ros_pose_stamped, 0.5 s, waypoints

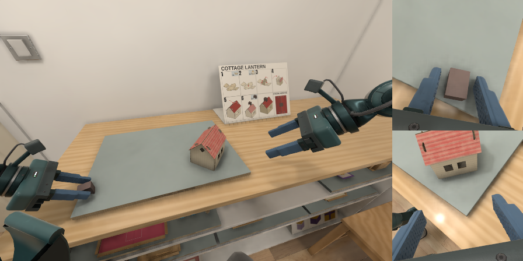R 453 -99 155, 14 69 -71, 98 -20 0, 85. L 258 386 42, 50 -49 -72, -70 -71 0, 43. Base. Camera 115 23 394, 80 22 -56, 26 -96 0
right_pose: {position: {x: 0.4535, y: -0.0993, z: 0.1553}, orientation: {x: -0.717, y: -0.585, z: -0.294, w: 0.240}}
right_gripper: {position: 0.0854}
left_pose: {position: {x: 0.2582, y: 0.3859, z: 0.0419}, orientation: {x: 0.858, y: -0.350, z: 0.349, w: 0.142}}
left_gripper: {position: 0.0427}
base: {forward: 0.0000, left: 0.0000, turn_left: 0.000}

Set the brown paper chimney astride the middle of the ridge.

right_pose: {position: {x: 0.4535, y: -0.0993, z: 0.1554}, orientation: {x: -0.717, y: -0.585, z: -0.294, w: 0.240}}
left_pose: {position: {x: 0.2582, y: 0.3861, z: 0.0419}, orientation: {x: 0.857, y: -0.350, z: 0.350, w: 0.144}}
left_gripper: {position: 0.0342}
base: {forward: -0.0001, left: 0.0000, turn_left: 0.000}
